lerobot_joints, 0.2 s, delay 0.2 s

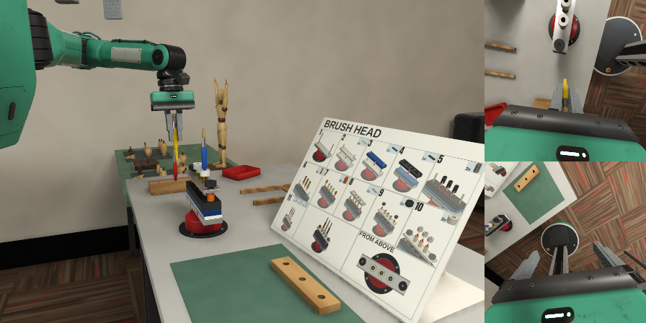R joints 98 38 -59 123 -63 115 -87, 396 -151 453, 0 0 -100, 0 -100 0, 110. L joints 95 100 -101 133 90 -78 -35, 354 430 201, 7 -15 -99, -92 -38 0, 12. Torso joints 684. Base. Camera 574 -592 381, -4 97 -24, 100 4 -1
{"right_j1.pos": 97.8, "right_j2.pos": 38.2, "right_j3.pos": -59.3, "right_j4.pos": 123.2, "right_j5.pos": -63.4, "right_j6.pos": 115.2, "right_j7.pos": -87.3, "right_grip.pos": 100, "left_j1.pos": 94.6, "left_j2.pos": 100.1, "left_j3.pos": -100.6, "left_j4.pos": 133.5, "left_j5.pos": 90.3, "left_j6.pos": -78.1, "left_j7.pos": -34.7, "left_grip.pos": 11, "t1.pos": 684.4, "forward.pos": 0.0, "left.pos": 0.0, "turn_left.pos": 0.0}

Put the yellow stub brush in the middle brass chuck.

{"right_j1.pos": 97.8, "right_j2.pos": 38.2, "right_j3.pos": -59.3, "right_j4.pos": 123.2, "right_j5.pos": -63.4, "right_j6.pos": 115.2, "right_j7.pos": -87.3, "right_grip.pos": 100, "left_j1.pos": 95.2, "left_j2.pos": 86.6, "left_j3.pos": -96.7, "left_j4.pos": 133.0, "left_j5.pos": 94.4, "left_j6.pos": -75.1, "left_j7.pos": -21.9, "left_grip.pos": 0, "t1.pos": 684.4, "forward.pos": 0.0, "left.pos": -0.1, "turn_left.pos": 0.0}
